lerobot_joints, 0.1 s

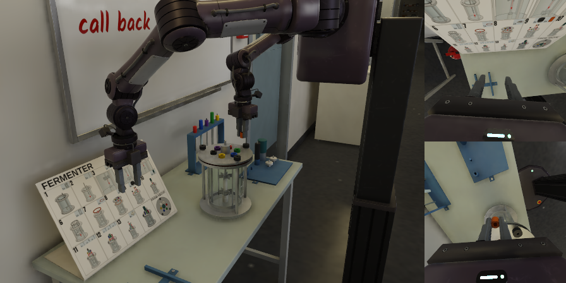R joints 75 43 -104 111 -70 -19 85, 374 -151 255, 0 0 -100, -95 33 0, 16. L joints 88 43 -124 71 -55 9 -76, 537 349 239, 0 0 -100, -29 -96 0, 44. Torso joints 939. Base. Camera -51 1050 691, 39 -85 -34, -91 -41 -2
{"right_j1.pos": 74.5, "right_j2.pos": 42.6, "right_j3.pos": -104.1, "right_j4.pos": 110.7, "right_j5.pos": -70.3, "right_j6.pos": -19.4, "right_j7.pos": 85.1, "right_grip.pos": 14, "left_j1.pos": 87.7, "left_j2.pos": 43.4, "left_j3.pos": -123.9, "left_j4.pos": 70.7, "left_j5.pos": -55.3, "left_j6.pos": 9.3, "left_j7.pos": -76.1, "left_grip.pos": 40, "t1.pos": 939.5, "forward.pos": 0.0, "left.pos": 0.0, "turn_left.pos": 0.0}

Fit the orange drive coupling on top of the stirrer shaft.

{"right_j1.pos": 78.2, "right_j2.pos": 33.1, "right_j3.pos": -104.8, "right_j4.pos": 108.0, "right_j5.pos": -72.4, "right_j6.pos": -16.0, "right_j7.pos": 92.7, "right_grip.pos": 0, "left_j1.pos": 87.7, "left_j2.pos": 43.4, "left_j3.pos": -123.9, "left_j4.pos": 70.8, "left_j5.pos": -55.3, "left_j6.pos": 9.3, "left_j7.pos": -76.1, "left_grip.pos": 40, "t1.pos": 939.6, "forward.pos": 0.0, "left.pos": 0.0, "turn_left.pos": 0.0}
